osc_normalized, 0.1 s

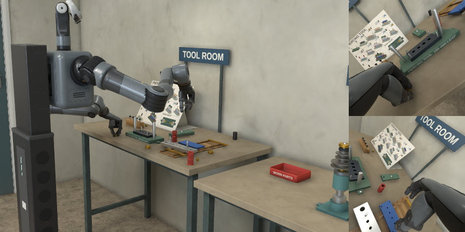R 595 -209 1017, 1 0 -100, 88 47 1, 69, tips 17 4 124, 27 89 125, 6 89 125, -13 40 66. L 442 212 819, 5 0 -100, -100 -1 -5, 6, tips 17 -34 124, 24 -56 125, 6 -56 125, -13 -40 67. Base. Camera -741 -1735 1393, 63 75 -20, 77 -64 1

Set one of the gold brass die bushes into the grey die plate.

[0.000, 0.000, 0.000, 0.000, 0.000, 0.000, -0.42, 0.000, 0.000, 0.000, 0.000, 0.000, 0.000, 0.000, 0.000, 0.000, 0.000, 0.000, 0.000, 0.000, 0.000, 0.000, 0.000, 0.000, 0.000, 1.00, 0.000, 0.000, 0.000, 0.000, -0.006, -0.002, 0.000, 0.000, 0.000, 0.000, 0.000, -0.006, 0.000, 0.000, 0.000]
